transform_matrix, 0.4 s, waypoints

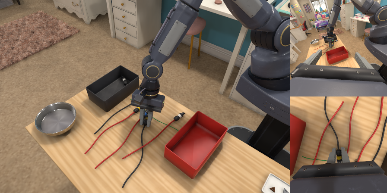R 496 -408 19, 28 12 -95, 39 -92 0, 17. L 467 24 280, -23 -92 -31, -91 31 -26, 110. Camera 843 -87 657, -51 -47 -72, -67 74 -1
right matrix: 0.874 0.394 0.283 0.496 0.376 -0.919 0.117 -0.408 0.306 0.004 -0.952 0.019; gripper: 0.017
left matrix: -0.334 -0.913 -0.232 0.467 -0.219 0.315 -0.923 0.024 0.917 -0.258 -0.306 0.280; gripper: 0.110

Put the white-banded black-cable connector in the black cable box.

right matrix: 0.928 0.216 0.304 0.488 0.207 -0.976 0.061 -0.382 0.310 0.006 -0.951 0.021; gripper: 0.012
left matrix: -0.335 -0.913 -0.232 0.467 -0.219 0.315 -0.924 0.025 0.916 -0.259 -0.305 0.280
